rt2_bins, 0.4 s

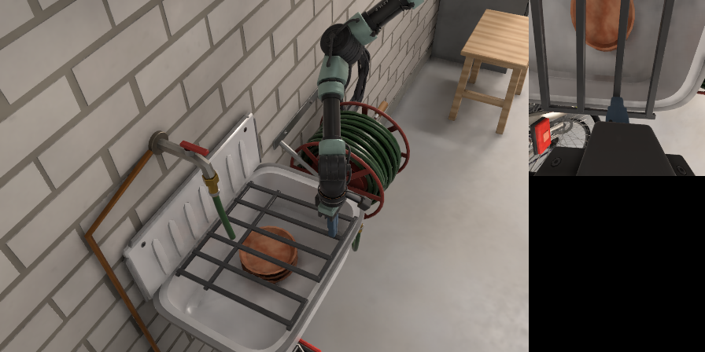R 412 220 212, 0 0 -100, -71 -71 0, 0. Camera 663 972 1303, -8 -67 -74, -97 23 -10

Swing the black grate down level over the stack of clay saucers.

0 127 128 107 128 128 128 254
